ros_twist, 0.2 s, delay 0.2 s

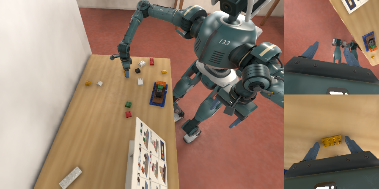R 424 -374 19, 1 0 -100, -29 -96 0, 84. L 357 298 304, 1 -1 -100, -1 -100 1, 82. Base. Camera 782 373 815, -34 -51 -79, -84 54 2

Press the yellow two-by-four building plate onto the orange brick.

right_twist: {linear: {x: 0.000, y: 0.000, z: 0.000}, angular: {x: 0.00, y: 0.00, z: 0.00}}
right_gripper: {position: 0.084}
left_twist: {linear: {x: 0.000, y: 0.000, z: 0.000}, angular: {x: 0.00, y: 0.00, z: 0.00}}
left_gripper: {position: 0.082}
cmd_vel: {linear: {x: 0.000, y: 0.000}, angular: {z: 0.00}}
